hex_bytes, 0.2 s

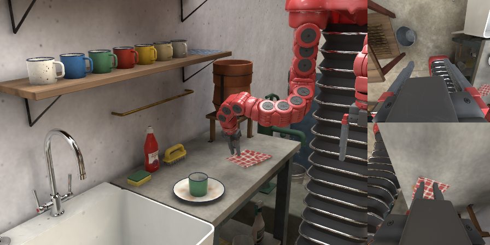R 231 645 1496, 23 93 29, -80 2 59, 22. L 434 362 777, 0 100 0, -80 0 60, 80. Camera 735, -1 31 95, 100 2 0

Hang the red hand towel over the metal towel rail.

62779C94088776192CB91800801800800800800000
